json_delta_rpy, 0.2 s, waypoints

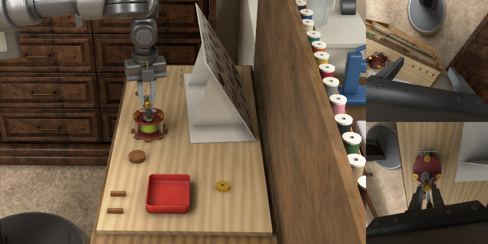R 465 -239 1010, 0 0 -100, 100 0 0, 22. L 307 76 1149, 0 0 -100, 0 100 0, 110. Base. Camera 243 -1721 1912, 18 82 -55, 98 -22 -1

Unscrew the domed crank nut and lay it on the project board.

{"right": {"position": {"x": 0.1, "y": -0.2, "z": 4.3}, "rotation": {"roll": 0.2, "pitch": -0.1, "yaw": -30.8}}, "left": {"position": {"x": -0.2, "y": 0.1, "z": 0.1}}, "base": {"forward": 0.1, "left": 0.0, "turn_left": 0.0}}
